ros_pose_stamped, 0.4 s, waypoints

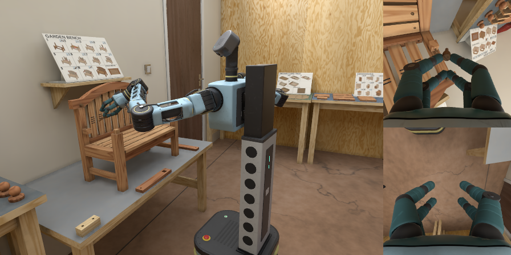R 216 -468 299, 0 0 -100, 100 -1 0, 44, tips 19 -30 131, 19 30 131, -19 30 131, -19 -30 131. L 558 416 400, 58 61 -54, -42 79 44, 10, tips 19 12 130, 19 -14 130, -19 -5 130, -19 5 130. Base. Camera -509 1139 648, 56 -78 -27, -81 -58 -3
right_pose: {position: {x: 0.2157, y: -0.4677, z: 0.2991}, orientation: {x: 0.709, y: 0.705, z: -0.001, w: 0.001}}
right_gripper: {position: 0.0440}
right_thumb: {thumb_x: 0.0189, thumb_y: -0.0297, thumb_z: 0.1306}
right_index: {index_x: 0.0186, index_y: 0.0305, index_z: 0.1310}
right_middle: {middle_x: -0.0186, middle_y: 0.0299, middle_z: 0.1310}
right_ring: {ring_x: -0.0186, ring_y: -0.0300, ring_z: 0.1309}
left_pose: {position: {x: 0.5579, y: 0.4156, z: 0.3999}, orientation: {x: -0.112, y: 0.871, z: 0.300, w: 0.371}}
left_gripper: {position: 0.0096}
left_thumb: {thumb_x: 0.0189, thumb_y: 0.0118, thumb_z: 0.1301}
left_index: {index_x: 0.0186, index_y: -0.0141, index_z: 0.1302}
left_middle: {middle_x: -0.0186, middle_y: -0.0054, middle_z: 0.1300}
left_ring: {ring_x: -0.0186, ring_y: 0.0052, ring_z: 0.1304}
base: {forward: 0.0000, left: 0.0000, turn_left: 0.000}

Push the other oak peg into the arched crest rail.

right_pose: {position: {x: 0.2149, y: -0.4726, z: 0.2965}, orientation: {x: 0.709, y: 0.705, z: 0.001, w: 0.000}}
right_gripper: {position: 0.0441}
right_thumb: {thumb_x: 0.0189, thumb_y: -0.0298, thumb_z: 0.1306}
right_middle: {middle_x: -0.0186, middle_y: 0.0298, middle_z: 0.1310}
right_ring: {ring_x: -0.0186, ring_y: -0.0294, ring_z: 0.1309}
left_pose: {position: {x: 0.5571, y: 0.4098, z: 0.4028}, orientation: {x: -0.111, y: 0.870, z: 0.303, w: 0.372}}
left_gripper: {position: 0.0000}
left_thumb: {thumb_x: 0.0189, thumb_y: 0.0016, thumb_z: 0.1260}
left_index: {index_x: 0.0186, index_y: 0.0047, index_z: 0.1214}
left_middle: {middle_x: -0.0186, middle_y: 0.0111, middle_z: 0.1205}
left_ring: {ring_x: -0.0186, ring_y: -0.0124, ring_z: 0.1205}
base: {forward: -0.0126, left: -0.0567, turn_left: -0.150}
